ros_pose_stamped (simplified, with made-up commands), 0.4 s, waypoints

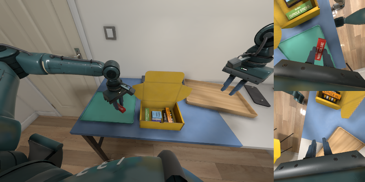R 515 -269 248, 0 0 -100, 73 68 0, 22. L 392 207 127, 0 -1 -100, -92 40 -1, 23. Base. Head 17 40. Camera 111 24 501, 73 22 -64, 28 -96 0
right_pose: {position: {x: 0.5154, y: -0.2690, z: 0.2483}, orientation: {x: 0.399, y: 0.917, z: 0.000, w: 0.003}}
right_gripper: {position: 0.0216}
left_pose: {position: {x: 0.3919, y: 0.2073, z: 0.1273}, orientation: {x: 0.547, y: -0.837, z: 0.003, w: 0.000}}
left_gripper: {position: 0.0232}
base: {forward: 0.0000, left: 0.0000, turn_left: 0.000}
head: {pan: 0.289, tilt: 0.699}

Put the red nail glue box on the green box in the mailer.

right_pose: {position: {x: 0.5154, y: -0.2692, z: 0.2481}, orientation: {x: 0.399, y: 0.917, z: 0.000, w: 0.003}}
left_pose: {position: {x: 0.4268, y: 0.1239, z: 0.1400}, orientation: {x: 0.310, y: -0.951, z: 0.006, w: 0.001}}
left_gripper: {position: 0.0198}
base: {forward: -0.0001, left: -0.0002, turn_left: 0.000}
head: {pan: 0.290, tilt: 0.698}
